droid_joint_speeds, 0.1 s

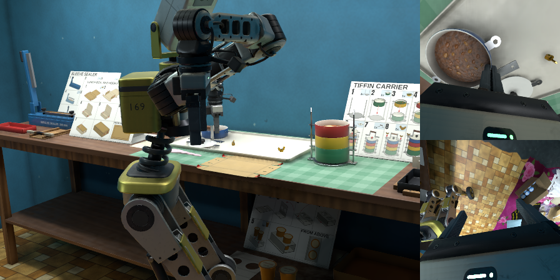R joints 118 12 69 104 60 96 58, 160 -555 1116, 0 0 -100, 0 -100 0, 110. L joints 120 116 -118 55 -99 82 -44, 91 746 826, 0 0 -100, 24 -97 0, 2. Torso joints 389. Base. Camera 279 -1590 1349, -9 97 -23, 100 8 -5

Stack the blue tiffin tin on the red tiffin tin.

[0.00, 0.00, 0.00, 0.00, 0.00, 0.00, 0.00, 0.00, 0.00, 0.00, 0.00, 0.00, 0.00, 0.00, 0.00, 1.00, 0.000, 0.000, 0.000, 0.00]
